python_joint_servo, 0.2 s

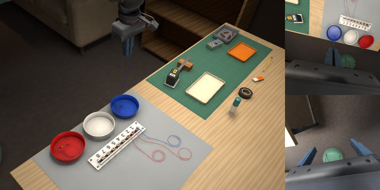R joints 99 39 -87 93 97 -98 54, 831 -179 151, 0 0 -100, 0 -100 0, 110. L joints 119 48 -109 62 105 -101 8, 906 551 287, 0 0 -100, -8 -100 0, 5. Torso joints 467. Camera 1343 -24 819, -37 60 -71, 80 60 9
right.servo_j([1.726, 0.687, -1.515, 1.618, 1.696, -1.717, 0.942])
right.gripper.move(0.110)
left.servo_j([2.071, 0.836, -1.898, 1.081, 1.835, -1.770, 0.136])
left.gripper.move(0.005)
torso.move(0.467)

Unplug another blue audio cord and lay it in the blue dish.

left.gripper.move(0.000)
